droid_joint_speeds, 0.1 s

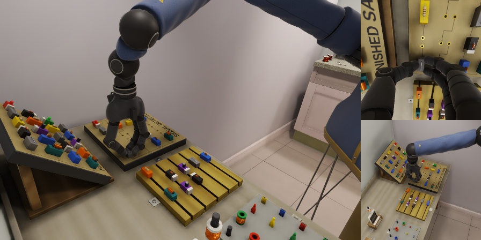R joints 114 5 -123 82 -62 27 -59, 848 76 829, 1 1 -100, -70 -72 -1, 9, tips 0 -15 175, 15 16 177, -15 16 177. Torso joints 525. Base. Camera 667 663 1261, 4 -88 -47, -99 -8 7

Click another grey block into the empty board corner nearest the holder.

[-0.02, -0.01, -0.01, -0.02, 0.01, 0.00, -0.01, 1.00, 0.000, 0.000, 0.000, 0.000, 0.000, 0.000, 0.000, 0.000, 0.000, -0.002, 0.000, 0.000, 0.00]
